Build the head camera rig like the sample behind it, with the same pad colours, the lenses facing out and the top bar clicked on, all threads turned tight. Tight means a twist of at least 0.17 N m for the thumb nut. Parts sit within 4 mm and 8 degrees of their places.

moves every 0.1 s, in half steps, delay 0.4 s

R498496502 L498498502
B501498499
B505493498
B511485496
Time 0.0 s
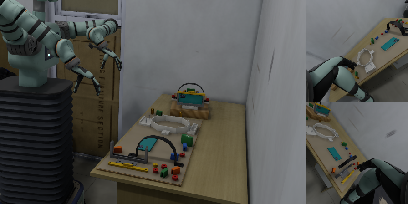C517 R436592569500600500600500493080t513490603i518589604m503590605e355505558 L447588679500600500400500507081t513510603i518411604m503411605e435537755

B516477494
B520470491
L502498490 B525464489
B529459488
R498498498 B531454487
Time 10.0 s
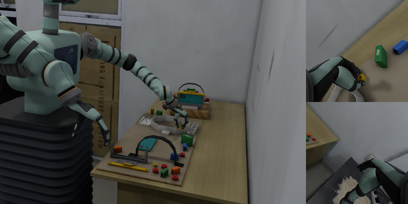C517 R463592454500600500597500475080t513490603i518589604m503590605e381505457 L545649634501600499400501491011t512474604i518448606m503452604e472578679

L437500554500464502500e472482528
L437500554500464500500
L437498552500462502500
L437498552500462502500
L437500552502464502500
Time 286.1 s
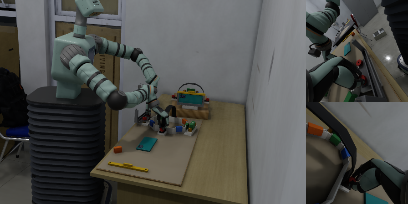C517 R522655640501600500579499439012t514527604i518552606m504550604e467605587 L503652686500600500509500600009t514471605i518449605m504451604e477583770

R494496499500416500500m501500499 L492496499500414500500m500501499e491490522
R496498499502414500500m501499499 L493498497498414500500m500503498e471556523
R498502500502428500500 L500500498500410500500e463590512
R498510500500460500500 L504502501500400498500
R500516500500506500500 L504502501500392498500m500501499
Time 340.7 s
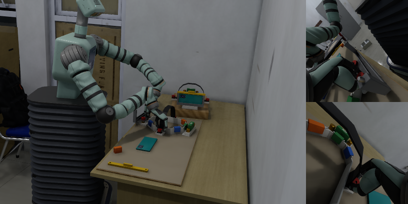C517 R521659640500600500580500441015t511522604i517547604m504553605e452626598 L503656685500600499538501593014t514475604i519446606m504451605e477591766

Rt498498499i500503500m500504500 Lt500505500i500495499m500493500
Rt497498499 Lt500505500i501497499
Lt499502501i501499500
R494496499t501501501i501499501m500496500 Lt499495500i501505500m500505500
R489496496t502500501 L493498497m500505500
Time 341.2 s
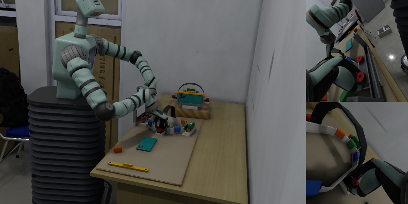C517 R521658640500600500598500483022t512518604i517550604m504555605e453617583 L503656685500600500492500600021t514479604i517442606m504448605e475587772

R489496496i500498501 L491498497t500494500i500506500m500505500
Ri500498500m500496500 Lt500500501i500505500m500505500
Ri499500500m500496501 Lt501500500i500505500m500505500
Ri500500499m500498500 Lt501498500i500502500m500501500
R496498501500506500500t501508499i500493498m500499499 L496498501500508500500t502486496i500507497m500503498
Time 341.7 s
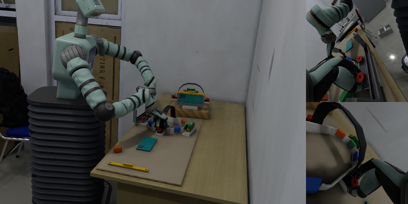C517 R520658639500600500599500483025t512516604i518552605m504555605e453617582 L503656685501600500492500600022t513479604i518443605m504445605e475587772

R496498501500518500500t502518496i499487495m500496497 L496498501500522500500t503475492i499514495m500506497
R498498500500528500500t503527492i499481493m500492496 L496498501500530500500t504468487i499519492m500509495
R496496501500530500500t502526491i499481492m500492496 L498496500500534500500t504470488
R496496499500530500500i499480492m500491497 L498496498500536500500i499520492m501509496
R498496500500530500500t503526490i496481492m500490496 L496496499500534500500
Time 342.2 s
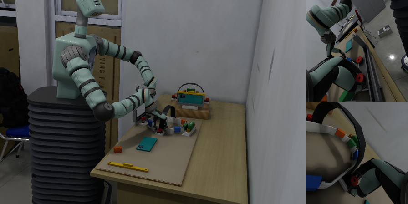C517 R520658639500600500598500482023t513517604i518553605m504553605e452618582 L502656685501600500494500600019t512479605i518447606m503448605e475587772

R498496500498530500500t504527490m500489496 L496496499500534500500t501472488
R498498498498530500500t507528490 L496496501502536500500
R497498496500532498500e501514536 L496496503502536500500t497473488i498522491m500507497
R497496496500532498500 L496496503500534498500
R498496498498524500500t510530488i501485493m501491496 L496496503500528498500
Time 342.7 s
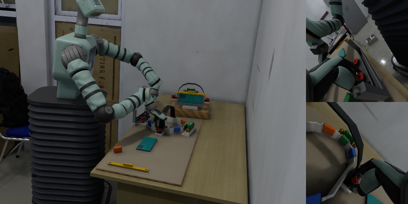C517 R520658639500600501590501456015t510522604i516548605m503551605e452623591 L502656685500600499525501597015t516475604i519446606m503450604e476590767

Lt494473488i498523490
Rt512530489i501487494 L498496500502504500500
L498496500
Rt513530488 Lt493473488i504523490
hold
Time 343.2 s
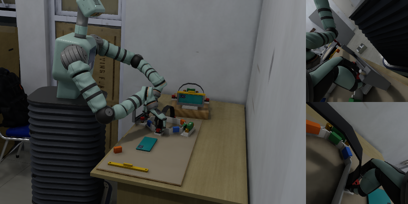C517 R520658639500600501576501435015t507520604i516545604m502551605e451628601 L502656685500600499551501586014t519475604i519445606m503452604e478591762

Lt492473488
hold
Lt491473488i504524490
Rt513529488m501489495
hold
Lt491473488i501523490
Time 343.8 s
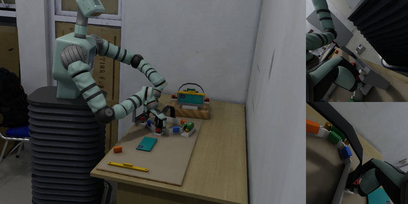C517 R520658639499600500574500433014t508521604i517545604m503552605e451628601 L502656685500600500554500584014t517475604i513446605m502452604e478591761

hold
R500496500500478500500t507516496i499493497m501494498 L496496503500484500500t495486495i500512496m501503498
R500496500502436500500t499500500i500499500m500499500 L496496503500454500500t502500500i499500500m500501500e493490531
R500496500502408500500t499499500i500501500m500501500 L496496501500434500500t503501500i499499500m500499500
R498498500500398500500t498499499i500501499m500503500 L498498500500426500500t503501500i499498500m500499500
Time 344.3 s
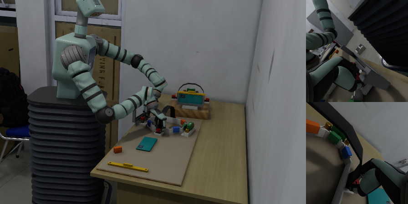C517 R520658639499600500574500433014t509521604i517545604m503552605e451628601 L502656685500600500554500584014t515475604i517446606m503452604e478591761

R498498498500418500500t498500499i500502499m500504500 L498498500500424500500t503501500i499498500m500499499
R497496496502460500500t497500499i500503500m500504500e503466463 L498498500500422500500t502502500i499497500m500499499
Rt497499500i500511501m500506501 L498496500498440500500t501504500i500495500m500493500
R500496500t500501500i500513501m500505500 L498494498498472500500t499503500i501497500m500492501
Ri500509500 L498498500t498501500i501500499m500491501
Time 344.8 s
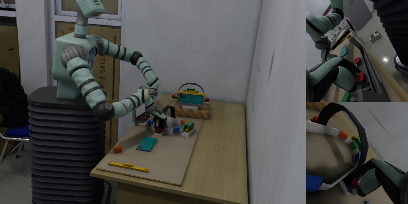C517 R520658639500600499600500494020t512517604i517547604m503553605e453617582 L502656685500600501505499600020t513478604i517443606m503448605e476588769

Rt502503500i500503500 Lm501493501
Rt503503500
R496498499t502502500i500497500m501496500 Lt499494500i500505500m500502501
R490498498i500496500 L496498499i500504500
R488496498t501501500m500496500 Li500504500m500505500
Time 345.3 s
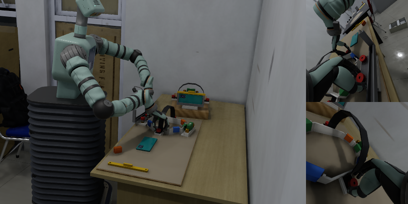C517 R520658639500600500600500504032t510515604i517560605m503559605e453613577 L502656685500600500471500596027t514481605i517440605m503443604e475585773

Ri500497500m500496500 Lt501500500i500505500m500506500
Ri500496500m500496500 Lt501501500i501500500m500506500
Rm500496500 Lm500506500
R498498500500504500500i501500500m500501500 L496496501500508500500i500499500m500506500
R498498500500510500500t501508499i500497499m500499499 L496496501500522500500t501493498i500504499m500502499
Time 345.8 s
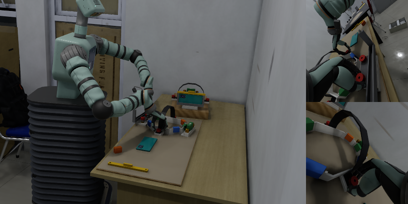C517 R518658639500600500600500504026t512516604i517556605m504555605e452613576 L502656685500600500471500596021t512478605i517445605m504444605e475586773

R498496500500516498500t502518496i500491497m500495498 L496498501500530500500t501485496i499509497m500504497
R498496500500518498500t503527492i499484494m500491497 L496498501500534500500t501481494i499512496m500505496
R496496501500518500500t503526491i499484494m500492497 L496496501500536500500t501480494i499513496m500507497
R498496500500518500500t504527490i499482493m501490496 L496496501500536500500t500480493i500514496m501507497
R498496500500518500500 L496496501500534498500t499478492i500516495m501508497
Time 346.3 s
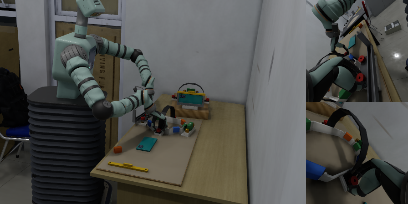C517 R518658638500600500600500499021t513520604i518553605m503553605e452613577 L502656685500600500482500598019t513478605i518445605m503449606e476584772

R498496500498520500500 L496496499500534498500t498476490i499518493m501509496
R498496502498520500500m500490496 L496496499500536500500t497473489i499519492m501510495
R498496500500518500500 L496496501500536500500
R498496500500514500500t509528489 L496496501500528500500t494473489
L496496501500514500500m501508496
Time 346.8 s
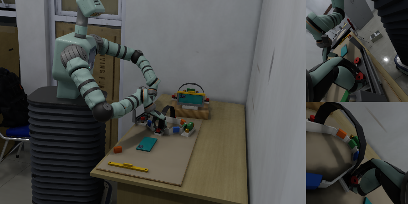C517 R518658638500600500598500482016t510522604i519551605m504551605e451617581 L502656685501600500514500599015t517476604i518446605m503449605e477585769

Lt491474488
hold
Rt511528488
Lt490474488
Rt512528488
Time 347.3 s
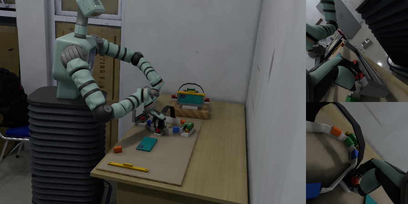C517 R518658638499600500596501471016t508522604i519550604m504551605e451620585 L502656685500600500535500594014t520475604i519447605m503451605e478588765

Lt489474488
hold
Lt488474488
Rt513529488
hold
Lt487474488
R498498500500480500500t501514496i499492497m500495498e507480477 L498496500500478500500t494487496i498510497m501504498
R498496500500444500500t491498500i500501500m500501500 L500498500502436500500t501500500i500501500m500501500
R498496500500438500500t491497500i500502500 L500496500502424498500t501501500i500499500m500499500
R498496498502466500500t491496500i500502500m500503500 L498496500498444498500t502501500i500498500e502470514
R498498498t493497500i500502500m500502500 L498498500498468500500t501501499i500498499m500499499
